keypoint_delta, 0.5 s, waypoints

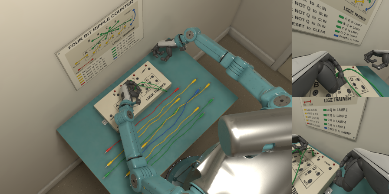R 67 1284 733, -30 82 -49, -85 0 53, 4, tips 17 33 106, 18 61 108, 6 43 74. L -41 1285 585, 63 51 59, 69 0 -73, 0, tips 17 -39 106, 19 -54 108, 6 -44 67. Base. Camera 1387, 0 93 38, 100 0 0

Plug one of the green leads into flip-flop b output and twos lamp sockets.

R500501500503499498495499502t500500500i500500500m500500500 L502526498500500500500501500t501497499i501505497m500500500 B500500500
